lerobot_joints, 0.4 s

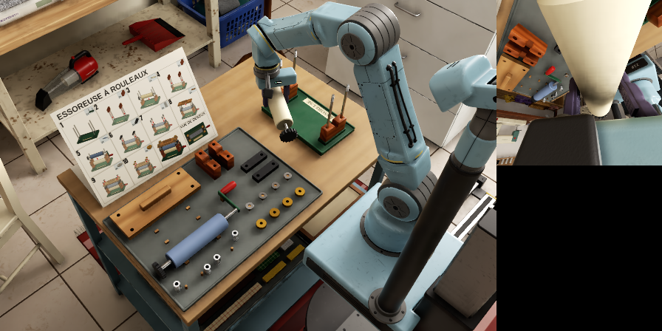R joints -7 23 -7 104 -12 75 5, 504 32 218, -16 9 -98, -51 -86 1, 47. Torso joints 497. Base. Camera -168 756 1168, 45 -43 -78, -69 -72 0
{"j1.pos": -7.2, "j2.pos": 22.9, "j3.pos": -7.0, "j4.pos": 103.6, "j5.pos": -12.0, "j6.pos": 74.7, "j7.pos": 5.4, "grip.pos": 65, "t1.pos": 496.8, "forward.pos": 0.0, "left.pos": 0.0, "turn_left.pos": 0.0}

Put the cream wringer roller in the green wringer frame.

{"j1.pos": 3.0, "j2.pos": 22.0, "j3.pos": -6.6, "j4.pos": 96.8, "j5.pos": -22.3, "j6.pos": 87.6, "j7.pos": -21.4, "grip.pos": 52, "t1.pos": 496.9, "forward.pos": 0.0, "left.pos": 0.0, "turn_left.pos": 0.0}
